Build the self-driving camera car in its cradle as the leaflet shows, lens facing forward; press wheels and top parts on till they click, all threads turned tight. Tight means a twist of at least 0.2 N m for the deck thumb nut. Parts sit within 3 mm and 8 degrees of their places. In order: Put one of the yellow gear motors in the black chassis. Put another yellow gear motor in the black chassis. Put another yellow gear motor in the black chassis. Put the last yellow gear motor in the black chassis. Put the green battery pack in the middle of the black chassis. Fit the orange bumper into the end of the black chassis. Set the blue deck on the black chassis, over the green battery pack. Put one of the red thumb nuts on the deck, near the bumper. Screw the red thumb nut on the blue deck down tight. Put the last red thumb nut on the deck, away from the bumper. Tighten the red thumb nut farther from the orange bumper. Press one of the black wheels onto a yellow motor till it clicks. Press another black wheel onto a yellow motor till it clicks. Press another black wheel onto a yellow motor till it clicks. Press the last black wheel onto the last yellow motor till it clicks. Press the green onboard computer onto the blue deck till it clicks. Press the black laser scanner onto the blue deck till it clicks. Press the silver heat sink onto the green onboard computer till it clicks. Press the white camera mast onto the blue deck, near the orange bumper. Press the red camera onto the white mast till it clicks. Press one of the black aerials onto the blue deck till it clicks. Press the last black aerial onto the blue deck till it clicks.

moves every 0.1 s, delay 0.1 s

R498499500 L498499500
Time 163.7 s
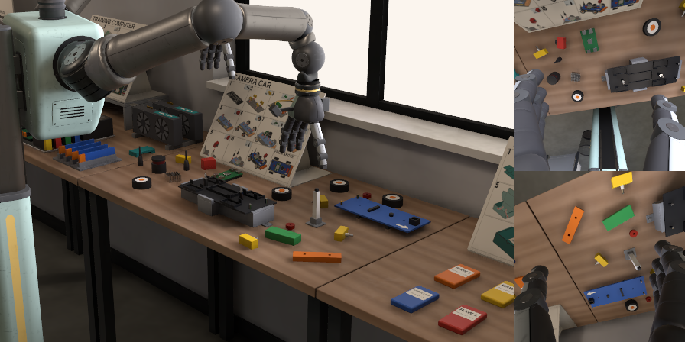C520 R530660716500600500452500588126t500425645i523574647m500574647r477574647e480572663 L471633828499600500548501412126t500576645i523426647m500426647r477426647e398548845

Ri500503499r500503499
Ri500511495r500511495
Ri500517491r500517491
Ri500519489r500519489
Ri500516489r500516489
Ri500512491r500512491
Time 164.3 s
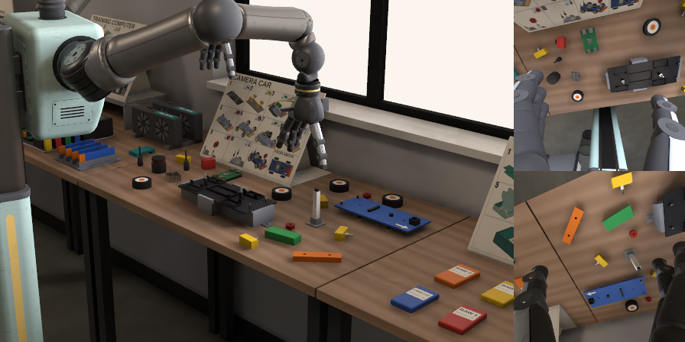C520 R530660716500600500452500588126t500425645i523592637m500574647r477592637e480572663 L471633828499600500548501412126t500576645i523426647m500426647r477426647e398548845

Ri500508493r500508493
Ri500505496r500505496
hold
R494505501500499500500t500504500m500496500
R486514501500498500500t500507500m500493500
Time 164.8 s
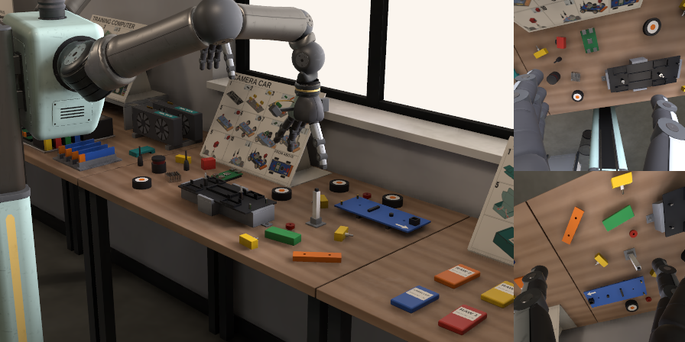C520 R529660716500600500452500588126t500425645i523603629m500573647r477603629e480572663 L471633828499600500548501412126t500576645i523426647m500426647r477426647e398548845

R477523501500497500500t500510500m500491500
R470531501500496500500t500511500m500490500
R467535501500495499500t500509500m500490500
R466535501500495500500t500508499m500490499
R466536501501495500500t500506499m500489499e502523491
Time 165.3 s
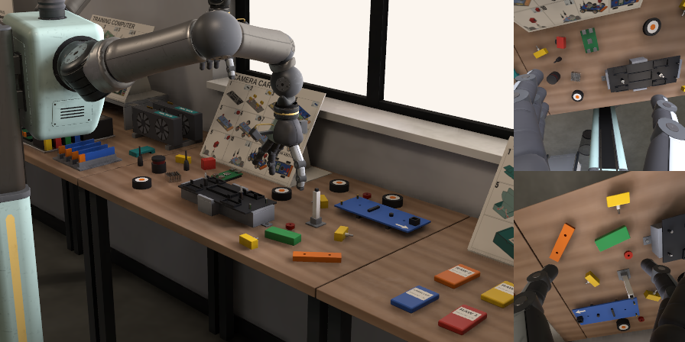C520 R516676716500600499446501584102t500439646i523603629m500558647r477603629e479579657 L471633828499600500548501412126t500576645i523426647m500426647r477426647e398548845

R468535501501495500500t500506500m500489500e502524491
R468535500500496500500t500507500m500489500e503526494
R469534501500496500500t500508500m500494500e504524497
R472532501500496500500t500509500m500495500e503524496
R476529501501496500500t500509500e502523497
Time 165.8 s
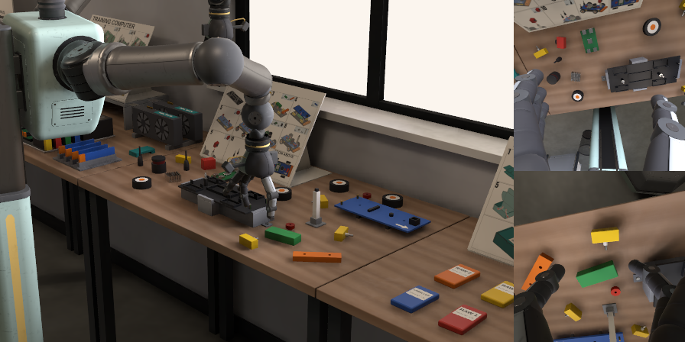C520 R499696716500600500439500579079t500448645i523603629m500544646r477603629e481591653 L471633828499600500548501412126t500576645i523426647m500426647r477426647e398548845

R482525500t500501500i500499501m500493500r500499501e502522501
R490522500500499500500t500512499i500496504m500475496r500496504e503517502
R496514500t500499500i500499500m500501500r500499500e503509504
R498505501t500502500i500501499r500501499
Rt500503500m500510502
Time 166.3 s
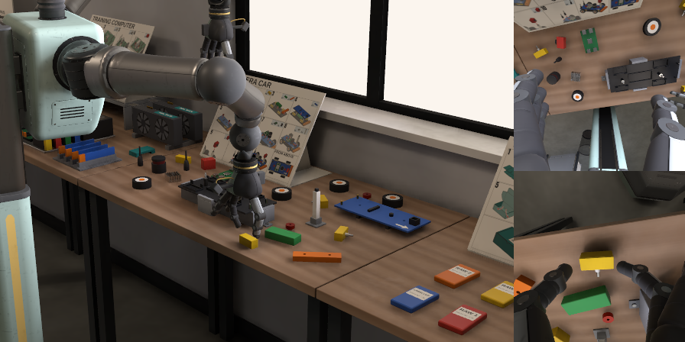C520 R493708716500600500436500577060t500456645i523600631m500533646r477600631e482601653 L471633828499600500548501412126t500576645i523426647m500426647r477426647e398548845

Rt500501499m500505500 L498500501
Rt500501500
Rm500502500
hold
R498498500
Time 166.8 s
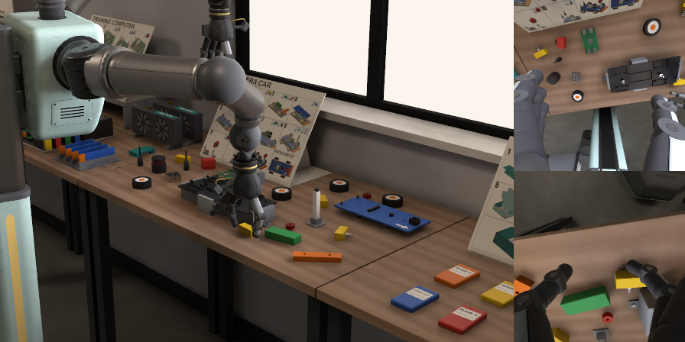C520 R493708717500600500436500577067t500457645i523603629m500541647r477603629e482601653 L471633828499600500548501412126t500576645i523426647m500426647r477426647e398548845

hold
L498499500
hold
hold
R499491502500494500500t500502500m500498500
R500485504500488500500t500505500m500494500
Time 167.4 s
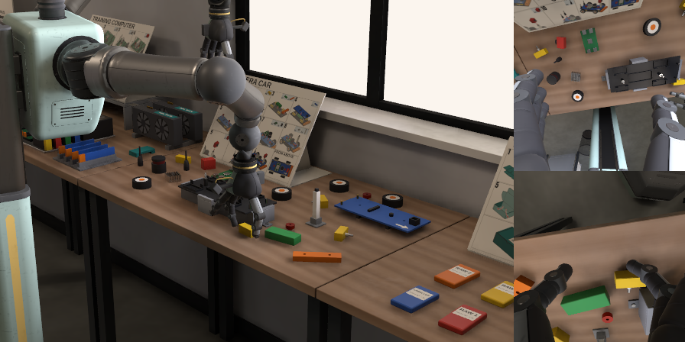C520 R493707716500600500435500576068t500457645i523603629m500542647r477603629e482601653 L471633828499600500548501412126t500576645i523426647m500426647r477426647e398548845

R501487507500482500500t500508500m500491500
R501492509500476500500t500511500m500489500
R502496509500473499500t500504499i500499501m500495499r500499501
R502499509500473499500t500515497i500496504m500478494r500496504
R501500509500473500500t500502500i500499500m500498500r500499500e506496512
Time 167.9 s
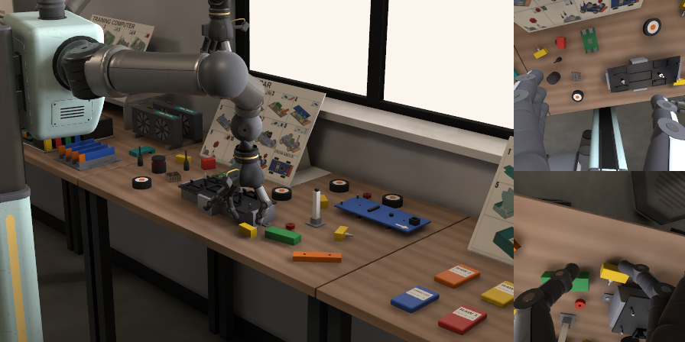C520 R494702721500600500410500544047t500466645i523603629m500530646r477603629e483599655 L471633828499600500548501412126t500576645i523426647m500426647r477426647e398548845

R501500510500473500500t500503500i500501499m500501501r500501499e507494514
R501499510500473500500t500499501e506495512
R501499509500473500500e505497511
R501500509500473500500e505498511
R502499509500473499500e505496512
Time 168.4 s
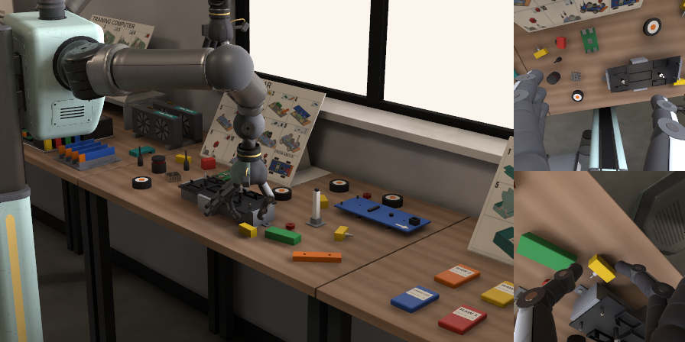C520 R495703726500600500400500494040t500470645i523603629m500528646r477603629e485596661 L471634828499600500548501412126t500576645i523426647m500426647r477426647e398549845

R502500509500473500500e505499511
R502500509500473500500e504506507
R501501509500473500500
R500504508500476500500
R500509506501484499500
